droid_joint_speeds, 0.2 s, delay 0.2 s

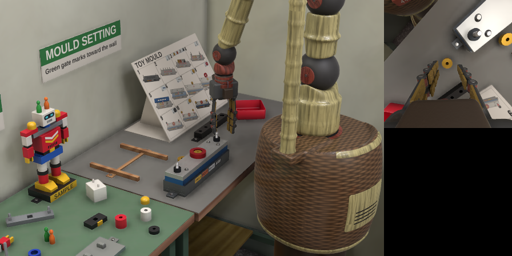R joints -5 -1 48 112 1 21 -155, 405 34 80, -1 1 -100, 35 94 0, 49. Torso joints 342. Base. Camera -1071 1474 1017, 68 -60 -42, -66 -75 0

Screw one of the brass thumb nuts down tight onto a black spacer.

[0.01, 0.04, 0.03, -0.03, 0.00, -0.05, -0.01, 0.63, 0.000, 0.000, 0.000, 0.00]
